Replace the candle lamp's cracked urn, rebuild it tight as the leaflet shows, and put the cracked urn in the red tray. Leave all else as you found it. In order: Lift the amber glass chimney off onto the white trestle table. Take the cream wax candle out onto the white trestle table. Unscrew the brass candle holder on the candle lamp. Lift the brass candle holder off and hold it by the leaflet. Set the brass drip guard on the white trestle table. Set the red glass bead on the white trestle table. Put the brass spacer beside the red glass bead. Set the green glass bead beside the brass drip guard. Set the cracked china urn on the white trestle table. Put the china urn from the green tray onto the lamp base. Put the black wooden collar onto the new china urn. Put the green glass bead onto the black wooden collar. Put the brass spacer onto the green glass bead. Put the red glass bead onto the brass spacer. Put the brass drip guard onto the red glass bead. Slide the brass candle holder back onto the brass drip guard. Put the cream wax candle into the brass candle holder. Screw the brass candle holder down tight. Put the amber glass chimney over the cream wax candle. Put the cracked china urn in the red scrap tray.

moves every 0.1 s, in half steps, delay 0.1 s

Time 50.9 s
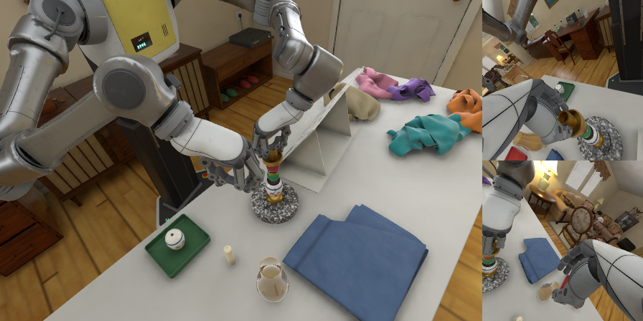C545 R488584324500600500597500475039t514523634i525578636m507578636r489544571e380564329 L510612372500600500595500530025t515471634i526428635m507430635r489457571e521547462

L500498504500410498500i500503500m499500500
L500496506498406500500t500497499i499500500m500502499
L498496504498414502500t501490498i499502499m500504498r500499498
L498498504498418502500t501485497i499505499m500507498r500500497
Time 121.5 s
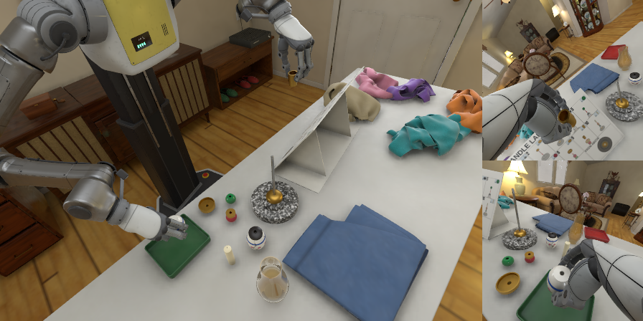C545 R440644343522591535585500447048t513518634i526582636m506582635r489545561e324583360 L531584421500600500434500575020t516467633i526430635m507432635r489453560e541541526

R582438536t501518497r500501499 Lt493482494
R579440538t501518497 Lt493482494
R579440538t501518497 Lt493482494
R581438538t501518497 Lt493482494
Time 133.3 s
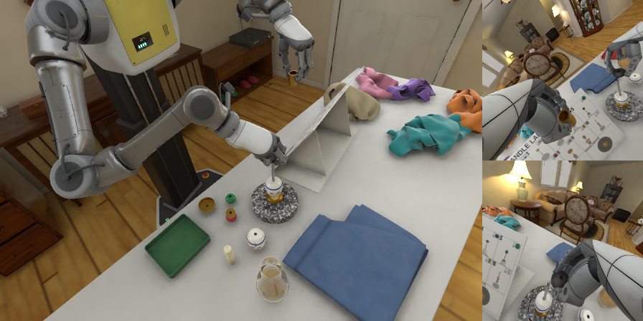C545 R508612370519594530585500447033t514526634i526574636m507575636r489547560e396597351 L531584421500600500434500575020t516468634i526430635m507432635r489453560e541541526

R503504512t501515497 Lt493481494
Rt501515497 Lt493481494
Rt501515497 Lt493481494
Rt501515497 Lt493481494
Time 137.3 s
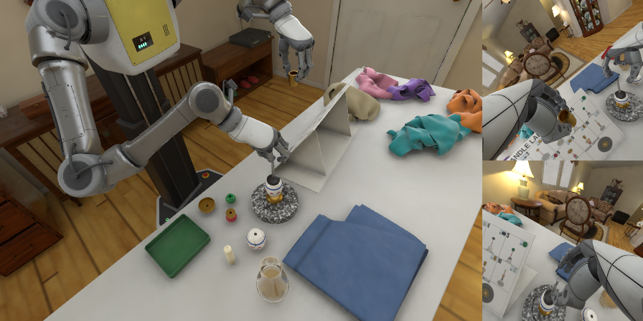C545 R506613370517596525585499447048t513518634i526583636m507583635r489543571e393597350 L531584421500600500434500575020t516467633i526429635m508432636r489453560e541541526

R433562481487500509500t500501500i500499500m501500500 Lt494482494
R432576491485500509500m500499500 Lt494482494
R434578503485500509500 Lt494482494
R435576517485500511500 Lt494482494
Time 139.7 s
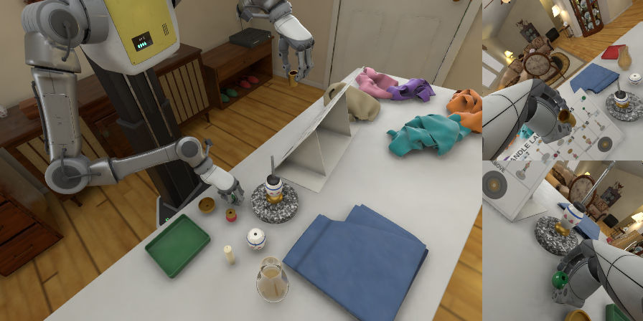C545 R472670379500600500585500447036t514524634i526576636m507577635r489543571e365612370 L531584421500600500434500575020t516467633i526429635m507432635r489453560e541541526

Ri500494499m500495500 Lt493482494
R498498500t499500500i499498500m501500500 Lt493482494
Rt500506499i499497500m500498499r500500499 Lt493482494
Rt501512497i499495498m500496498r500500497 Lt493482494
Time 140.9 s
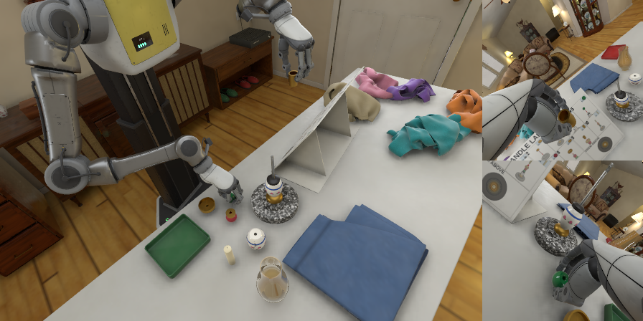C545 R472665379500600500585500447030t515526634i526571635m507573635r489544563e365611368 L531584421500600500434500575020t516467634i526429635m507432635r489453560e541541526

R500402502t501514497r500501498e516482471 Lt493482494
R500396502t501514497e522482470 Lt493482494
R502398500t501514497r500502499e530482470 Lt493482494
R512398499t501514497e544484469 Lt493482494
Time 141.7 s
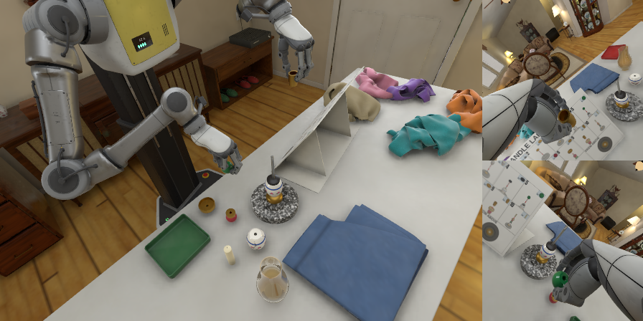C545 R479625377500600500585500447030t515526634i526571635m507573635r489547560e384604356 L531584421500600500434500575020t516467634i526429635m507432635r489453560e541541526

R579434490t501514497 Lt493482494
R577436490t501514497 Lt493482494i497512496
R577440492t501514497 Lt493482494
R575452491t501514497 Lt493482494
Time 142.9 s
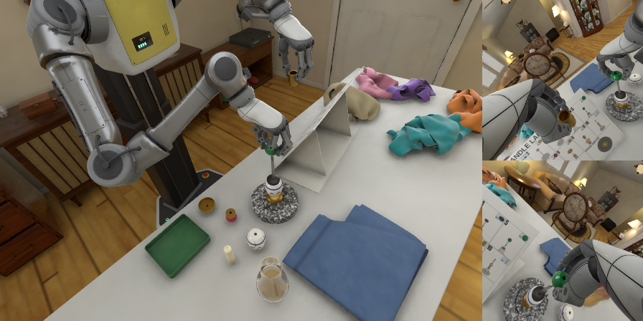C545 R510610373500600500585500447030t515526634i526571635m507573635r489547560e413596355 L531584421500600500434500575020t516467634i525429635m507432635r489453560e541541526

R500502502t500514497 Lt493481493
R498506502500500502500t500514497i499493499 Lt493482494i498512496
R498512500t500514497 Lt493482494
R498514500t500515496 Lt493482494
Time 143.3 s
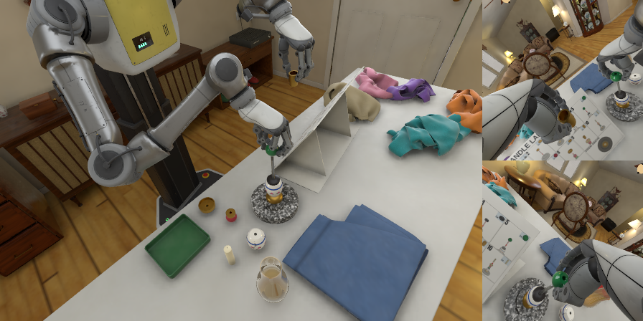C545 R510611373499600500585501447030t515526634i526571636m507573635r489547560e413596356 L531584421500600500434500575020t516467633i526429635m507432635r489453560e541541526

R498514502t500514497e496500498 Lt493482494
R498518502t500514497 Lt493482494
R498526500t500514497 Lt493482494
R498538500t500515497 Lt493482494
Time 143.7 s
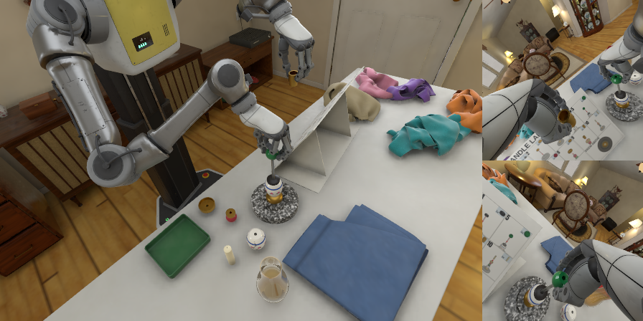C545 R510616373499600500585501447030t515526634i526571636m507573635r489547560e411597356 L531584421500600500434500575020t516467633i525429635m507432635r489453560e541541526

R498548502t500515497m500494498 Lt493482494
R498554502t500515496 Lt493482494
R498558502t500515496 Lt493482494
R498554502t500515496 Lt493482494
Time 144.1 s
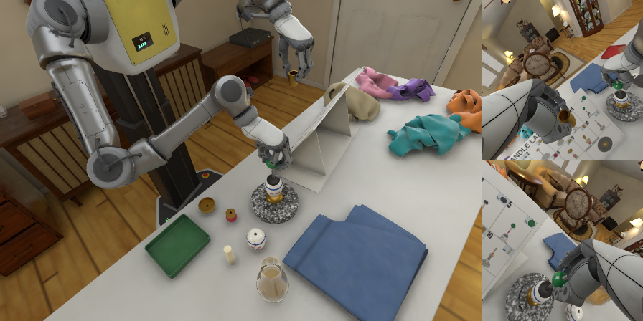C545 R510625373499600500585501447030t514526634i526571636m507573635r489547560e408600358 L531584421500600500434500575020t516467633i525429635m507432635r489453560e541541526

R498542502t500515497 Lt493482494
R498530502t500510498i499496499m500496499 Lt493482494
R498518502t500502500i500499500m500499500 Lt493482494
R498508500t500499500i500501500m500501500 Lt493482494
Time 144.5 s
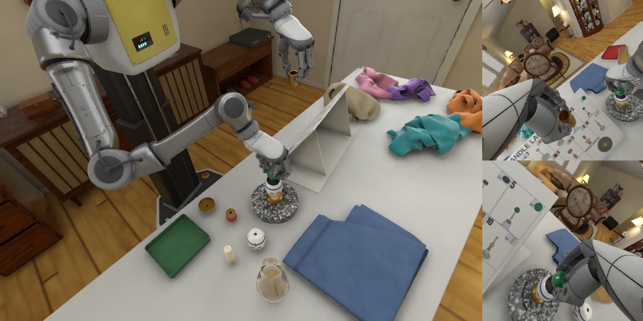C545 R510635373499600500585501447030t514526634i526571636m507573635r489547560e406603361 L531584421500600500434500575020t516467633i525429635m507432635r489453560e541541526

Lt493482494
Ri500501500m500501500 Lt493482494
Rt500499500i500501500m500501500 Lt493482494
Rt500497500i500504500m500504500 Lt493482494
Rt499493500i500509500m500507500r500498504 Lt493482494
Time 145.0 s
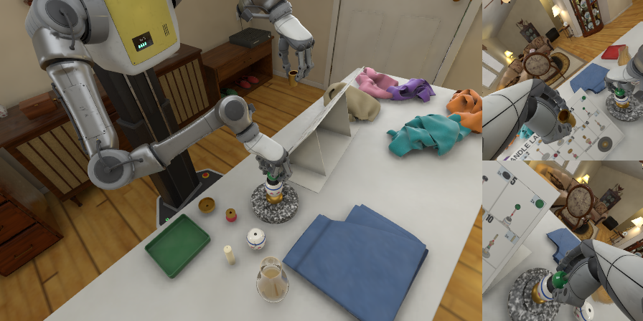C545 R510637373499600500585501447036t514523634i526574636m507576635r489547560e405604361 L531584421500600500434500575020t516467633i525429635m507432635r489453560e541541526

R498498502t499495500r500497507 Lt493482494
Rt500498500i499505500r500497507 Lt493482494
R498492502t500501500r500499506e507492492 Lt493482494
R498470502r500500504 Lt493482494
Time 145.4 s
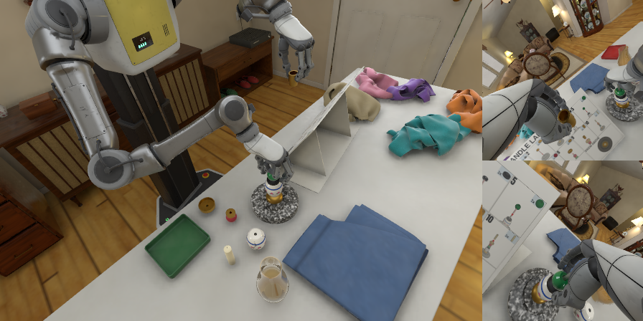C545 R510637373499600500585501447047t513518634i526581636m507582635r489543567e405604361 L531584421500600500434500575020t516467633i525429635m507432635r489453560e541541526

R498448500t500501500r500500503 Lt493482494
R498434500 Lt493482494
R498430500 Lt493482494
R498426500 Lt493482494
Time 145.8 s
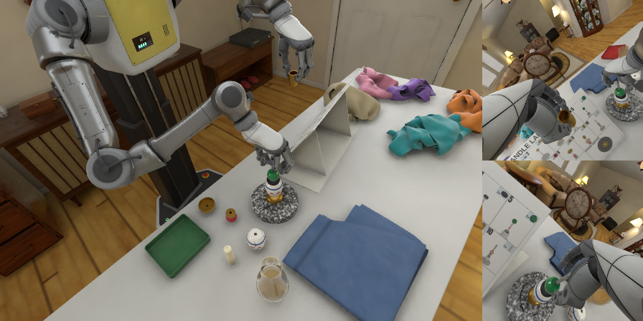C545 R510625373499600500585500447046t513519634i525582636m507582635r489543571e407601358 L531584421500600500434500575020t516467633i525429635m507432635r489453560e541541526

R494430500 Lt493482494
R473444492 Lt493482494
R449468484t500502500i500497499m500498500e468488476 Lt493482494
R426506477t500503500m500499500e430502477 Lt493482494
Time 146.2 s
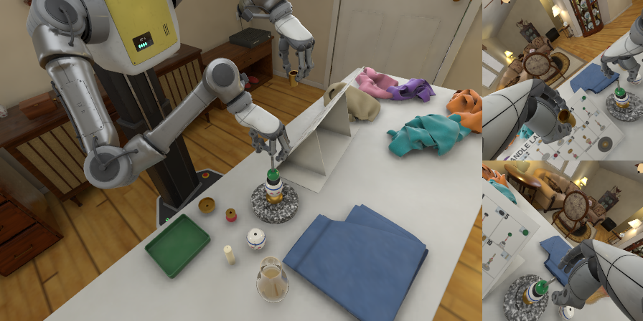C545 R506612372499600500585500447046t513520634i525581636m507582635r489543571e410597355 L531584421500600500434500575020t516467633i525429635m507432635r489453560e541541526

R412538471t500508499i500495499m500497499r500500499e403514485 Lt493482494
R408554469t500501500i500501500m500499500r500500501e388516490 Lt493482494
R412556470500500500500t500505499i500498500m500497500r500500499e388510496 Lt493482494
R418560472t500498500i500501500m500499500r500500501e392506502 Lt493482494
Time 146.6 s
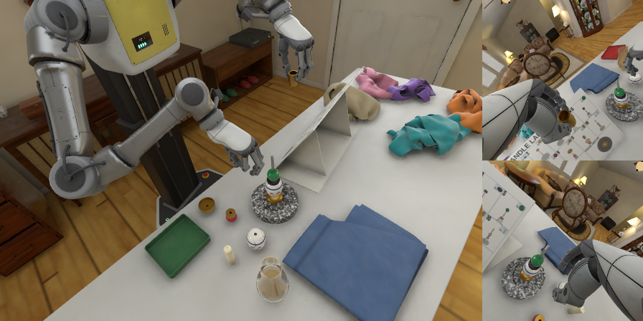C545 R488620365500600500585500447039t514524634i525578635m507579635r489543571e390599352 L531584421500600500434500575020t516467633i525429635m507432635r489453560e541541526

R428562477e403504507 Lt493482494
R449562484500500500500m500501500e429506513 Lt493482494
R469562492e455510517 Lt493482494
R484564497e473514518 Lt493482494
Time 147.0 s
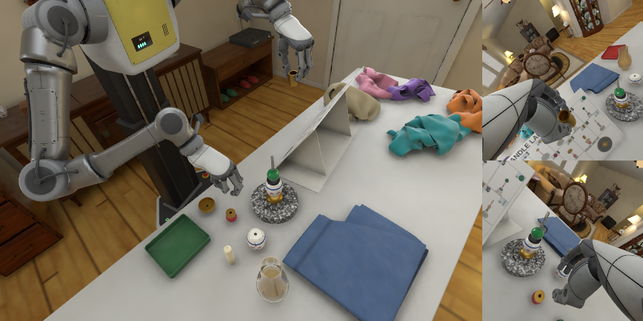C545 R474636361500600500585500448039t514523634i525578635m507579635r489543572e367601354 L531584421500600500434500575020t516467633i525429635m507432635r489453560e541541526

R494564500e484518521 Lt493482494
R498564502e492518523 Lt493482494
R498562502e494518522 Lt493482494
R498558504e497516520 Lt493482494
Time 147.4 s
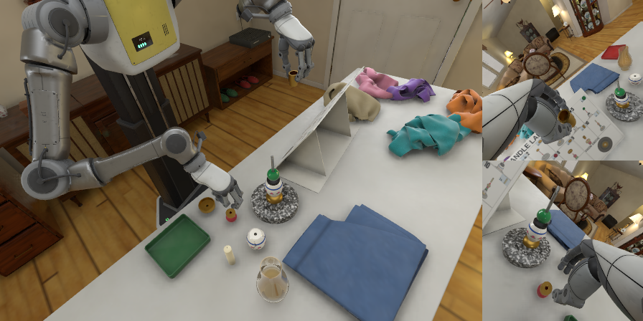C545 R473651360499600500585501448040t514523634i525579635m507579635r489543572e364604359 L531584421500600500434500575020t516467633i525429635m507432635r489453560e541541526

R498548502 Lt493482494
R498526502 Lt493482494
Lt493482494
Lt493482494
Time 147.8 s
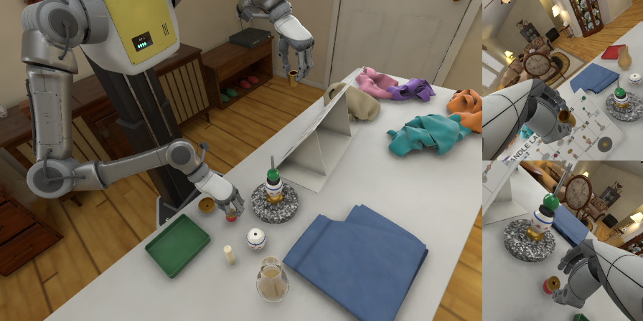C545 R473657361500600500585500448040t514523634i525579635m507579635r489543572e363606362 L531584421500600500434500575020t516467633i525429635m507432635r489453560e541541526

Lt493482494
Lt493482494
Lt493482494
R500506500 Lt493482494
R500520500 Lt493482494
R500528500 Lt493482494
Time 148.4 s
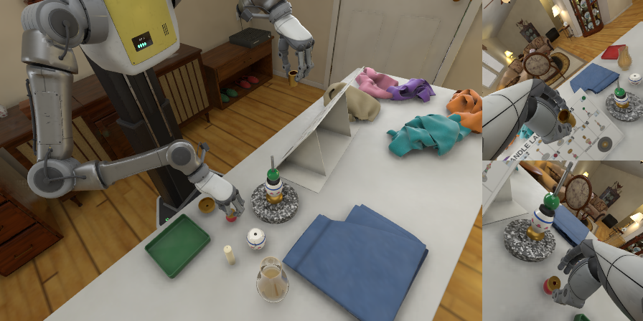C545 R473659360500600500585500448040t514523634i525579635m507579635r489543572e363607362 L531584421500600500434500575020t516467633i525429635m507432635r489453560e541541526

R500528500i500501500 Lt493482494
R498520502500500498500t500503500i500498500m500497500 Lt493482494
R498512502t501504500i500496500m500496500 Lt493482494
R500506502m500496500 Lt493482494
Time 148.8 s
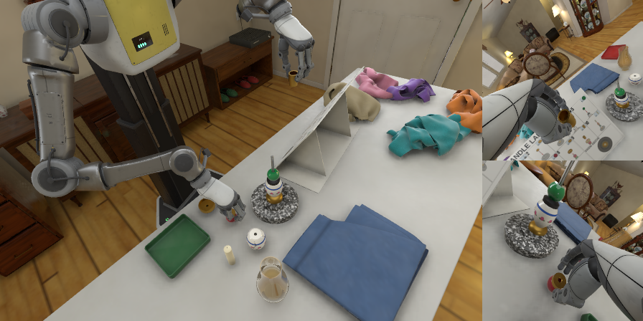C545 R473664360500600500585500448037t514524634i525578635m507577635r489543572e363608364 L531584421500600500434500575020t516467633i525429635m507432635r489453560e541541526

Rt500503500i500497500m500496500 Lt493482494
Rt500503500i500497500m500496500 Lt493482494
Ri500497500m500496500 Lt493482494
Rt500503500i500497500m500496500 Lt493482494
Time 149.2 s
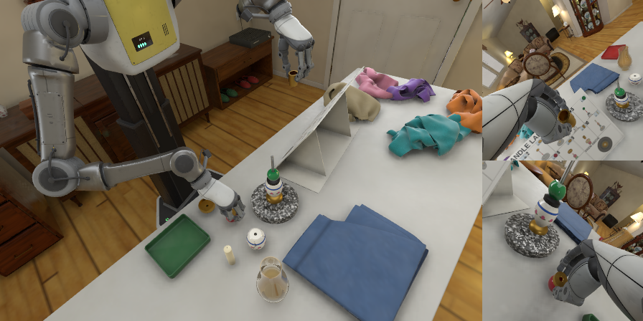C545 R473665360500600500585500448029t515528634i525573635m507572635r489543572e363608365 L531584421500600500434500575020t516467633i525429635m507432635r489453560e541541526

Rt500498500i500497500m500501500 Lt493482494
Ri500496500m500501500 Lt493482494
Lt493482494
Rt500503500i500501500m500498500 Lt493482494
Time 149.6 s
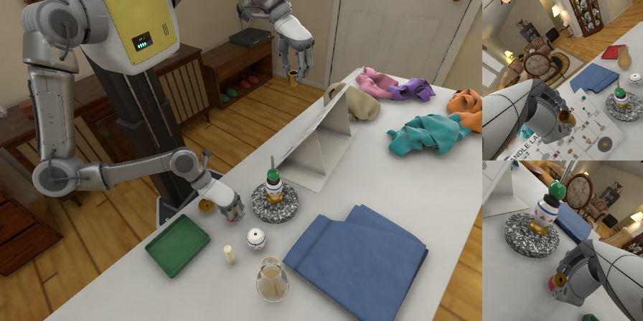C545 R473665360500600500585500448029t515526634i526569635m507572635r489543572e363608365 L531584421500600500434500575020t516467633i525429635m507432635r489453560e541541526

Rt501508499i500500499m500496499r500500497 Lt493482494
Rt500506499m500497499 Lt493482494
Rt500505499i499497499r500500497 Lt493482494
Rt500505499m500497499r500500497 Lt493482494
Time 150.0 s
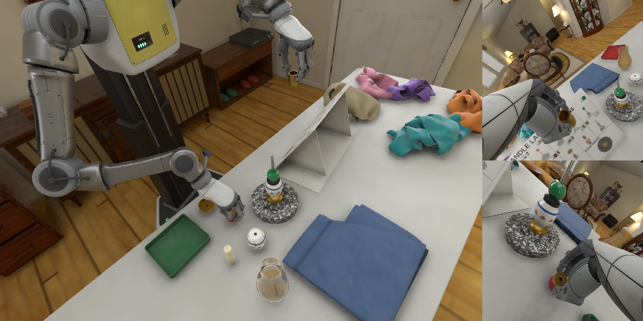C545 R473665360500600500585500448026t515529634i526571635m507571635r489543569e363608365 L531584421500600500434500575020t516467633i525429635m507432635r489453560e541541526

Rt500506499i499496500m500496499r500500497 Lt493482494
Rt500507499r500500497 Lt493482494
Rt500507499r500500497 Lt493482494
Rt500508498m500496499r500501497 Lt493482494
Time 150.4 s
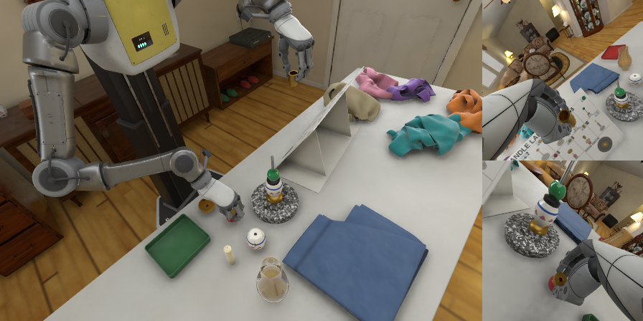C545 R473665360500600500585500448025t515529634i525570635m507570635r489544565e363608365 L531584421500600500434500575020t516467633i525429635m507432635r489453560e541541526

Rt500508498i500496499r500501497 Lt493482494
R498482502t500508498 Lt493482494
R498454502t500508498r500501498 Lt493482494
R500426500t500509498m499495498 Lt493482494
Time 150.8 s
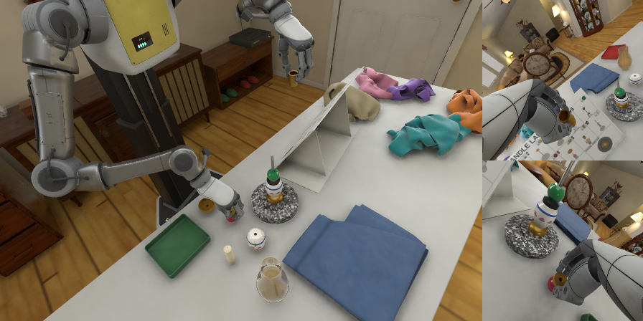C545 R473660361501600500585500448025t515529634i526570635m507570635r489545562e363607363 L531584421500600500434500575020t516467633i525429635m507432635r489453560e541541526

R500408500t500509498r500501499e513474463 Lt493482494
R498398502t500510498i499495499m500494498r500502499e517470459 Lt493482494
R498394502t500510497m500495498e521470461 Lt493482494
R510396505t500511497i499494498m500494498e537472463 Lt493482494
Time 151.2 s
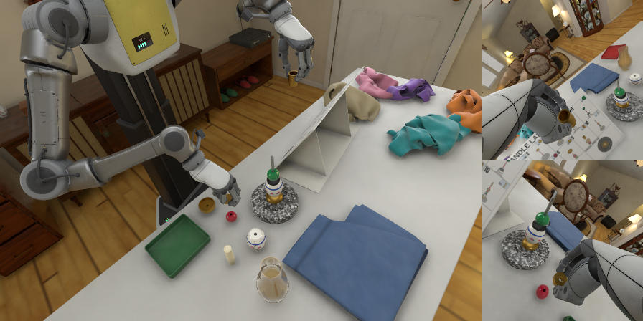C545 R473639360501600500585499447025t515529634i526570635m507570635r489547560e365602356 L531584421500600500434500575020t516467633i525429635m507432635r489453560e541541526

R523400510t500511497 Lt493482494
R547412517t500511498 Lt493482494
R568432527t500511498 Lt493482494
R582446530t500511498 Lt493482494
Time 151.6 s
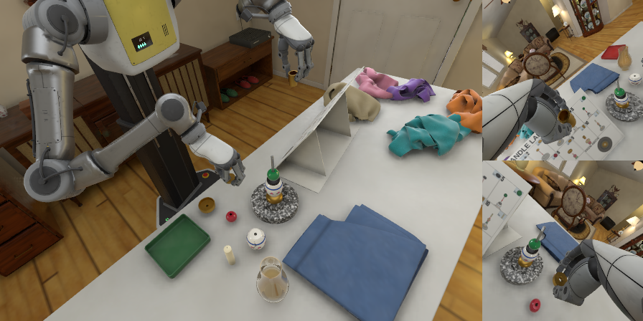C545 R481622363501600500585499447024t515529634i525569635m507570635r489547560e375599351 L531584421500600500434500575020t516467633i525429635m507432635r489453560e541541526

R588450532t500512497 Lt493482494
R588454532t500512497 Lt493482494
R586460532t500512497 Lt493482494
R570478527t499511497 Lt493482494
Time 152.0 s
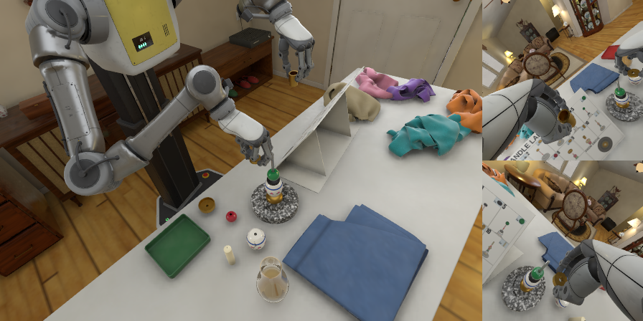C545 R502612370500600500585500447024t515529634i526569635m507570635r489547560e405597353 L531584421500600500434500575020t516467633i525429635m507432635r489453560e541541526

R549500520t499511497e551492514 Lt493482494
R525510512t499511497e523496508 Lt493482494
Rt499511497 Lt493482494
R498500500t499511497 Lt493482494
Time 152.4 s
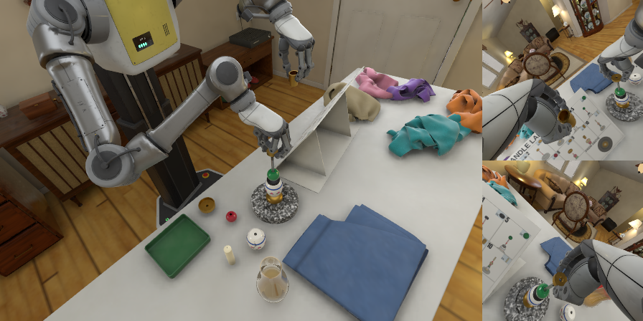C545 R510613373500600500585500448024t515529634i525569635m507570635r489547560e412596355 L531584421500600500434500575020t516467633i525429635m507432635r489453560e541541526

Rt499511497 Lt493482494
Rt499511498 Lt493482494
Rt499511498 Lt493482494
Rt499511498 Lt493482494
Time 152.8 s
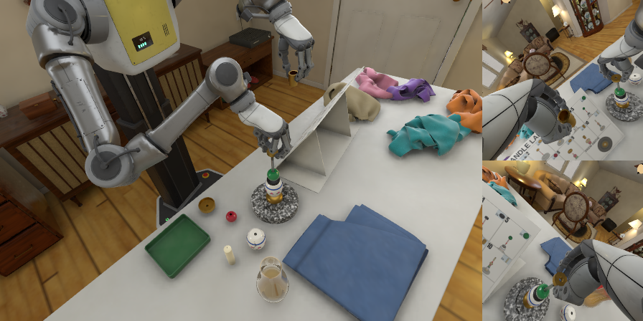C545 R510613373500600500585500448024t515529634i525569635m507570635r489547560e412596355 L531584421500600500434500575020t516467633i525429635m507432635r489453560e541541526

R496500500t499512497i499495499 Lt493482494
R496504500t499512497 Lt493482494
R496510502t499512497 Lt493482494
R496514502t499511497 Lt493482494
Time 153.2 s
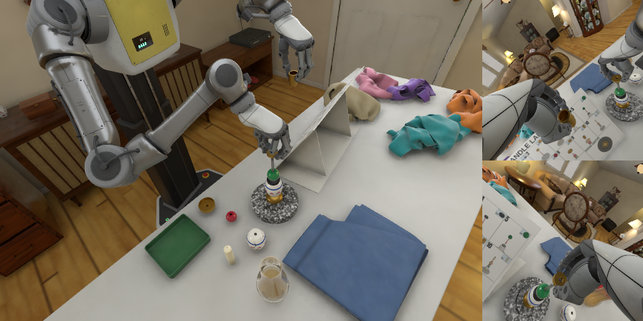C545 R510614373500600500585500448024t515529634i525569635m507570635r489547560e411596355 L531584421500600500434500575020t516467633i525429635m507432635r489453560e541541526

R498514502t499511497 Lt493482494
R498516502t498511497 Lt493482494
R498526502t498511497 Lt493482494
R498536502498500498500t498511497 Lt493482494
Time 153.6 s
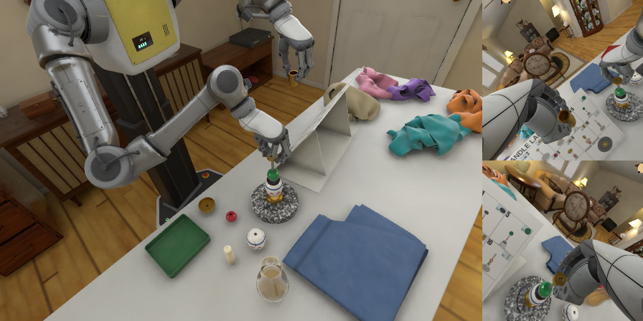C545 R510618373500600500585500448024t515529634i525569635m507570635r489547560e410598356 L531584421500600500434500575020t516467633i525429635m507432635r489453560e541541526

R498544500t498511497 Lt493482494
R496546500t498512498 Lt493482494
R498540502t498512498m500495499 Lt493482494
R498528502t499508498i500497499m500497499 Lt493482494
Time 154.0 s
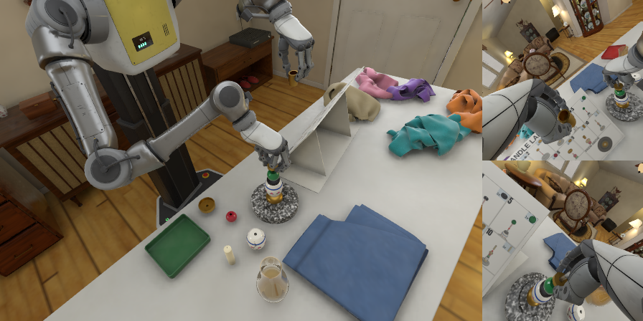C545 R509628373501600499585499448024t515529634i525569635m507569635r489547560e406601358 L531584421500600500434500575020t516467633i525429635m507432635r489453560e541541526

R498516500t500502499i500499500m500499500 Lt493482494
R498508500t500499500i500501500m500500499 Lt493482494
Rt500499500 Lt493482494
Ri500501500m500501500 Lt493482494
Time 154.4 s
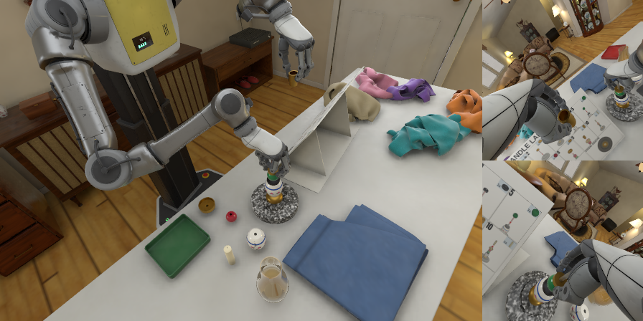C545 R510631373501600499585499448027t515527634i526570635m507570635r489547560e405603359 L531584421500600500434500575020t516467633i525429635m507432635r489453560e541541526

Rt500499500i500501500m500501500 Lt493482494
Rt500497500i500503500m500504500 Lt493482494
Rt499494500i500507500m500507500r500498504 Lt493482494
Rt499496500r500499505 Lt493482494
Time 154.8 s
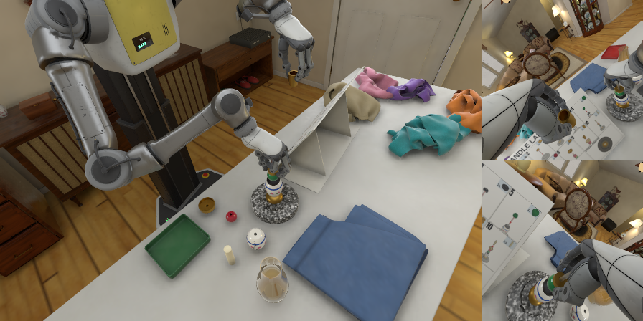C545 R510631373501600499585499448032t514525634i526573635m507573635r489547560e405603359 L531584421500600500434500575020t516467633i525429635m507432635r489453560e541541526

Rt500499500m500504500r500499506 Lt493482494
R498496502i500502500r500499506 Lt493482494
R498476502e511488491 Lt493482494
R498450502r500498504e519480485 Lt493482494
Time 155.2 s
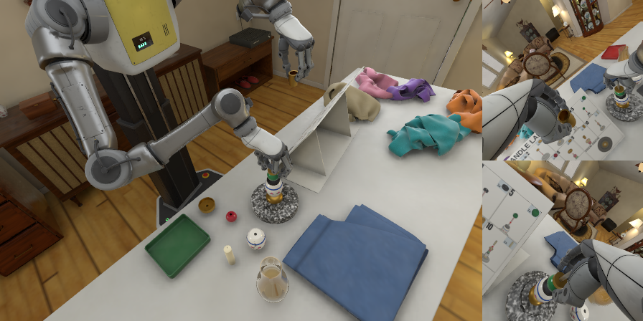C545 R510629373501600499585499448039t514523634i526579635m507579635r489545569e406602359 L531584421500600500434500575020t516467633i525429635m507432635r489453560e541541526

R498434500e525478486 Lt493482494
R498430500e527476486 Lt493482494
R494430496 Lt493482494
R487438485t500499500i500501500m500501500 Lt493482494
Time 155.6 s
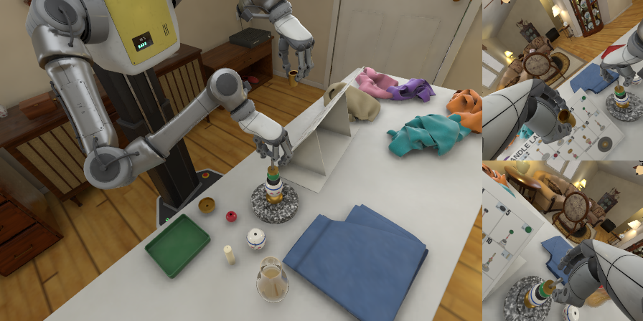C545 R510617373502600499585498448039t514523634i526579635m507579635r489543571e409598356 L531584421500600500434500575020t516467633i525429635m507432635r489453560e541541526

R472486466t499497500i500503500m500503500 Lt493482494
R458542449 Lt493482494
R446574446 Lt493482494
R441582452 Lt493482494
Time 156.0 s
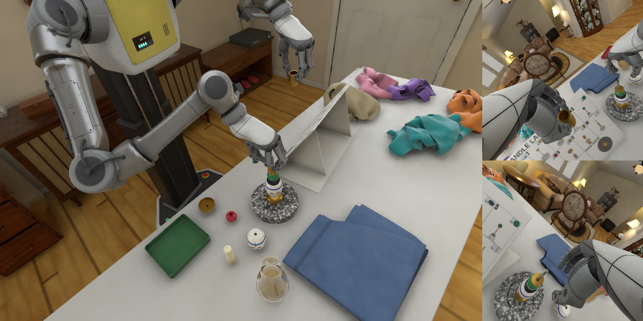C545 R503618364501600499585499448045t514521634i526581635m507581635r489543571e403597352 L531584421500600500434500575020t516467633i525429635m507432635r489453560e541541526

R438582465502500500500 Lt493482494
R433584479e419514506 Lt493482494
R430582491e421514510 Lt493482494
R430580501e422518520 Lt493482494
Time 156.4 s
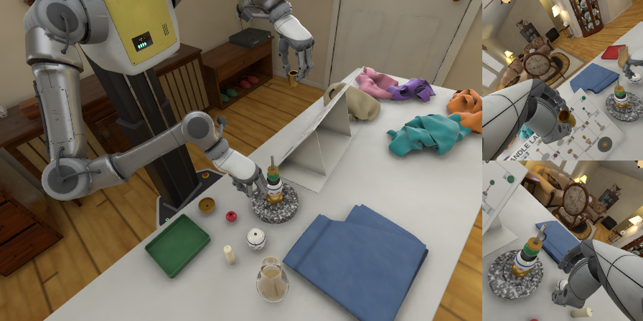C545 R487639357501600500585500448045t514520634i526582635m507582635r489543571e379601353 L531584421500600500434500575020t516467633i525429635m507432635r489453560e541541526

R429578511e428520529 Lt493482494
R435576517e436518531 Lt493482494
R453566517e458514527 Lt493482494
R475552510 Lt493482494
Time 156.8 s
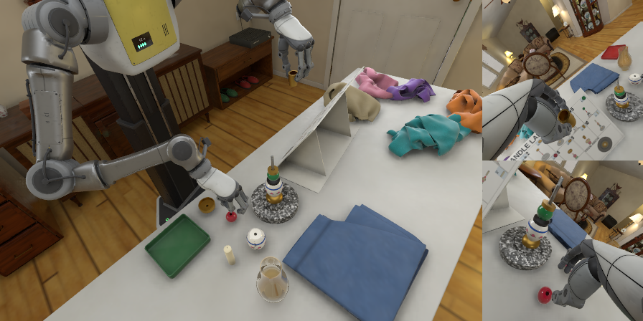C545 R475654360501600500585500448045t514520634i526582635m507582635r489543571e366604358 L531584421500600500434500575020t516467633i525429635m507432635r489453560e541541526

R490530503 Lt493482494
R496510502 Lt493482494
Lt493482494
Lt493482494
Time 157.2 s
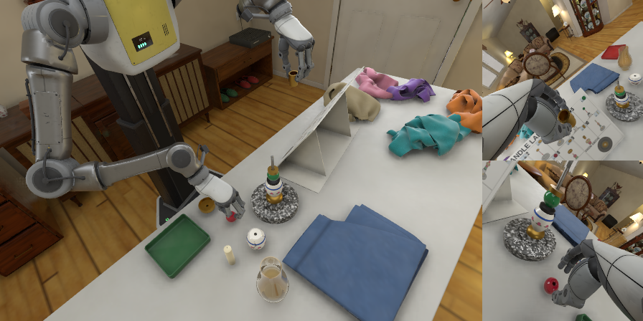C545 R473660360501600500585499448045t514520634i526582635m507582635r489543571e363606361 L531584421500600500434500575020t516467633i525429635m507432635r489453560e541541526

R500500502 Lt493482494
R500514502500500502500 Lt493482494
R500532502 Lt493482494
R500540502 Lt493482494
R498536502t500503500i500499500m500499500 Lt493482494
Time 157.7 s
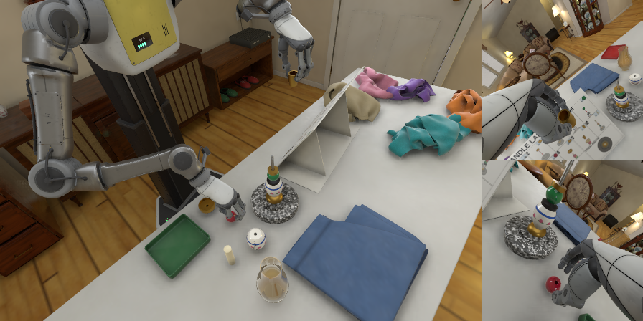C545 R473665360500600500585501448045t514520634i526582635m507582635r489543571e363608364 L531584421500600500434500575020t516467633i525429635m507432635r489453560e541541526

R498524502t501506500i500495500m500495500 Lt493482494
R498514502t501506500 Lt493482494
Rt501505500i500495500m500495500 Lt493482494
Rt500499500i500495500m500495500 Lt493482494
